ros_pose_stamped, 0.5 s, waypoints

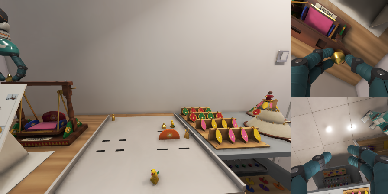R 363 -407 328, 1 1 -100, -65 76 0, 29, tips 0 -24 145, 12 23 146, -12 23 147. L 51 774 287, 0 0 -100, -98 18 0, 20, tips 0 19 146, 12 -18 147, -12 -18 147. Base. Head 46 11. Camera 173 67 285, 68 70 -20, 72 -70 0
right_pose: {position: {x: 0.3625, y: -0.4071, z: 0.3278}, orientation: {x: -0.345, y: 0.938, z: 0.004, w: 0.008}}
right_gripper: {position: 0.0294}
right_thumb: {thumb_x: 0.0000, thumb_y: -0.0237, thumb_z: 0.1453}
right_index: {index_x: 0.0115, index_y: 0.0227, index_z: 0.1463}
right_middle: {middle_x: -0.0115, middle_y: 0.0229, middle_z: 0.1467}
left_pose: {position: {x: 0.0510, y: 0.7742, z: 0.2867}, orientation: {x: -0.638, y: 0.770, z: -0.001, w: 0.000}}
left_gripper: {position: 0.0198}
left_thumb: {thumb_x: 0.0000, thumb_y: 0.0185, thumb_z: 0.1456}
left_index: {index_x: 0.0115, index_y: -0.0185, index_z: 0.1471}
left_middle: {middle_x: -0.0115, middle_y: -0.0183, middle_z: 0.1467}
base: {forward: 0.0000, left: 0.0000, turn_left: 0.000}
head: {pan: 0.798, tilt: 0.200}

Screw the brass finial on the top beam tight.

right_pose: {position: {x: 0.3625, y: -0.4069, z: 0.3274}, orientation: {x: -0.345, y: 0.938, z: 0.004, w: 0.008}}
right_gripper: {position: 0.0298}
right_thumb: {thumb_x: 0.0000, thumb_y: -0.0239, thumb_z: 0.1456}
right_index: {index_x: 0.0115, index_y: 0.0230, index_z: 0.1464}
right_middle: {middle_x: -0.0115, middle_y: 0.0233, middle_z: 0.1468}
left_pose: {position: {x: 0.0527, y: 0.7755, z: 0.2859}, orientation: {x: -0.100, y: 0.995, z: -0.002, w: 0.000}}
left_gripper: {position: 0.0019}
left_thumb: {thumb_x: 0.0000, thumb_y: 0.0033, thumb_z: 0.1397}
left_index: {index_x: 0.0115, index_y: -0.0056, index_z: 0.1422}
left_middle: {middle_x: -0.0115, middle_y: -0.0050, middle_z: 0.1425}
base: {forward: 0.0001, left: 0.0000, turn_left: 0.000}
head: {pan: 0.796, tilt: 0.200}
